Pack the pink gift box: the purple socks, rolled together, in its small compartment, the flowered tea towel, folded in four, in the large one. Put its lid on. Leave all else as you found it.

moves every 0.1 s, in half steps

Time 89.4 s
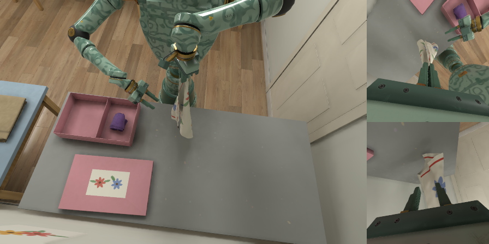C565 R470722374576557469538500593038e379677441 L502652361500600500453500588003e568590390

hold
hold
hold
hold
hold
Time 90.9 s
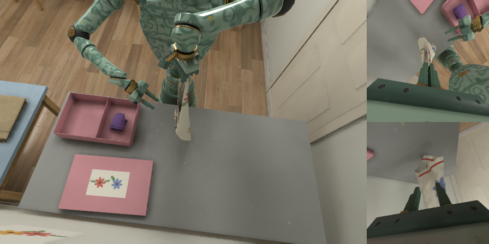C565 R470722374576557469538500593038e379677441 L502652361500600500454500589003e568590390

hold
hold
hold
hold
hold
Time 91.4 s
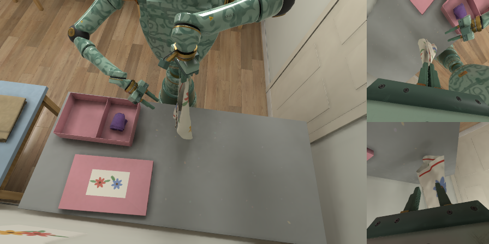C565 R470722374576557469538500593038e379677441 L502652361500600500454500589003e568590390

hold
hold
hold
hold
hold
hold
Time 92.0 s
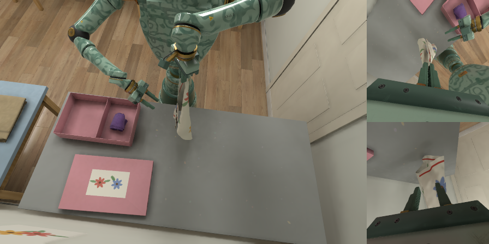C565 R470722374576557469538500593038e379677441 L502652361500600500454500589003e568590390

hold
hold
hold
hold
hold
